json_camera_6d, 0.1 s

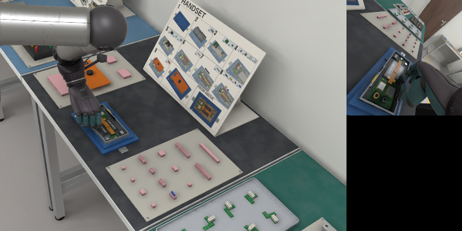R -250 31 1422, -8 76 64, 57 56 -60, 1, tips 17 34 106, 19 57 108, 6 43 72, -10 41 64, -21 39 58. Base. Camera 979, 7 -76 -64
{"arm": {"position": [-0.250, 0.031, 1.422], "rotation": [0.821, -0.318, 0.475, 0.567, 0.562, -0.602], "gripper": 0.001, "thumb": [0.017, 0.034, 0.106], "index": [0.019, 0.057, 0.108], "middle": [0.006, 0.043, 0.072], "ring": [-0.010, 0.041, 0.064], "little": [-0.021, 0.039, 0.058]}, "base": [0.000, 0.000, 0.000]}

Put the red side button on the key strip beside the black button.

{"arm": {"position": [-0.249, 0.031, 1.422], "rotation": [0.821, -0.318, 0.474, 0.566, 0.563, -0.602], "gripper": 0.006, "thumb": [0.017, 0.031, 0.106], "index": [0.019, 0.060, 0.108], "middle": [0.006, 0.043, 0.072], "ring": [-0.010, 0.041, 0.064], "little": [-0.021, 0.039, 0.058]}, "base": [0.000, 0.000, 0.000]}
